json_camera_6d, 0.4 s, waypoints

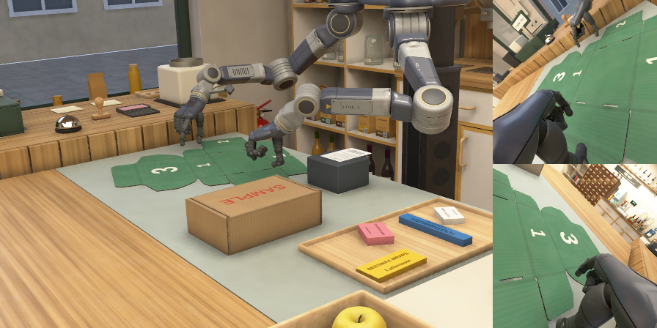R -178 -74 2042, -4 99 14, -51 10 -86, 52, tips 15 1 124, 15 92 125, 6 44 74, -10 40 66, -21 39 60. L 47 -1 1737, -9 93 36, 86 25 -45, 31, tips 16 -15 112, 16 -77 110, 6 -44 74, -10 -40 66, -21 -39 60. Base. Camera 1338, -5 -96 -28
{"right": {"position": [-0.178, -0.074, 2.042], "rotation": [0.861, 0.103, -0.498, -0.507, 0.099, -0.856], "gripper": 0.052, "thumb": [0.015, 0.001, 0.124], "index": [0.015, 0.092, 0.125], "middle": [0.006, 0.044, 0.074], "ring": [-0.010, 0.040, 0.066], "little": [-0.021, 0.039, 0.060]}, "left": {"position": [0.047, -0.001, 1.737], "rotation": [0.509, -0.269, 0.817, 0.856, 0.254, -0.450], "gripper": 0.031, "thumb": [0.016, -0.015, 0.112], "index": [0.016, -0.077, 0.110], "middle": [0.006, -0.044, 0.074], "ring": [-0.010, -0.040, 0.066], "little": [-0.021, -0.039, 0.060]}, "base": [0.000, 0.000, 0.000]}

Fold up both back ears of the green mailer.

{"right": {"position": [-0.186, -0.077, 2.047], "rotation": [0.861, 0.103, -0.498, -0.508, 0.127, -0.852], "gripper": 0.029, "thumb": [0.015, 0.018, 0.116], "index": [0.015, 0.077, 0.115], "middle": [0.006, 0.044, 0.074], "ring": [-0.010, 0.040, 0.066], "little": [-0.021, 0.039, 0.059]}, "left": {"position": [-0.037, 0.015, 1.712], "rotation": [0.497, -0.273, 0.823, 0.862, 0.264, -0.433], "gripper": 0.027, "thumb": [0.016, -0.016, 0.108], "index": [0.016, -0.078, 0.108], "middle": [0.007, -0.044, 0.074], "ring": [-0.010, -0.040, 0.066], "little": [-0.021, -0.039, 0.059]}, "base": [0.000, 0.000, 0.000]}
